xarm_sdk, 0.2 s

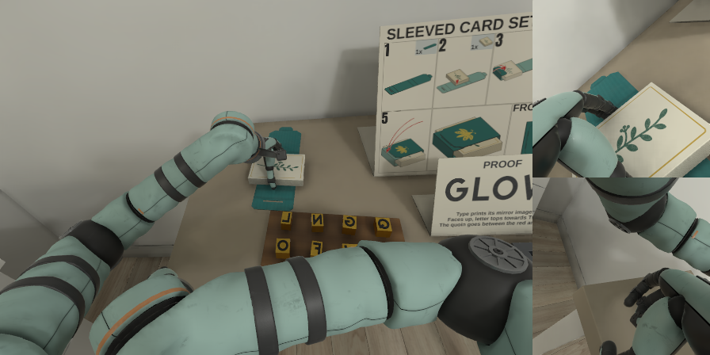R 293 250 34, 1 1 -100, 64 77 2, 28, tips 13 11 90, 13 67 91, 5 36 62. L 646 218 10, 8 -20 -98, -98 -17 -4, 81, tips 15 16 100, 18 -94 101, 5 -94 102. Base. Head 22 30. Camera 222 34 440, 63 32 -70, 36 -93 -10
right.set_servo_cartesian([292.5, 249.8, 34.1, 179.0, 0.0, 140.3])
right.set_gripper_position(299)
right.move_thumb(13.1, 10.9, 90.5)
right.move_index(13.2, 67.3, 91.5)
right.move_middle(5.4, 36.3, 62.0)
left.set_servo_cartesian([645.8, 217.9, 9.7, -177.6, -12.0, -80.4])
left.set_gripper_position(850)
left.move_thumb(15.2, 16.0, 100.3)
left.move_index(17.9, -94.1, 101.3)
left.move_middle(5.5, -94.5, 102.2)
base.move(0.0, 0.0, 0.0)
head.move(21.8, 29.8)

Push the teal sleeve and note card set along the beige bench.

right.set_servo_cartesian([293.3, 250.6, 33.8, 179.1, 0.0, 140.3])
right.set_gripper_position(296)
right.move_thumb(13.1, 10.9, 90.4)
right.move_index(13.4, 67.2, 91.4)
right.move_middle(5.4, 36.2, 62.8)
left.set_servo_cartesian([648.3, 238.6, 4.7, -178.2, -12.1, -87.3])
left.move_thumb(11.2, 15.0, 100.3)
left.move_index(17.9, -93.3, 101.1)
left.move_middle(2.5, -94.5, 103.2)
base.move(0.1, 0.0, 0.0)
